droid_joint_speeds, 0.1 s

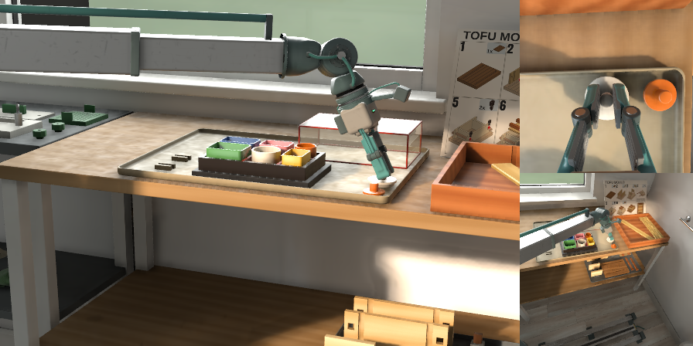R joints 61 87 237 242 -13 -65 -148, 503 -920 41, 0 -43 -90, -100 -1 0, 14. Torso joints 640. Base. Camera -1052 -1285 467, 90 36 -27, 37 -93 0

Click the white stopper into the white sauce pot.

[-0.05, 0.16, -0.053, -0.053, 0.00, -0.17, 0.01, 1.00, 0.000, 0.000, 0.000, 0.00]
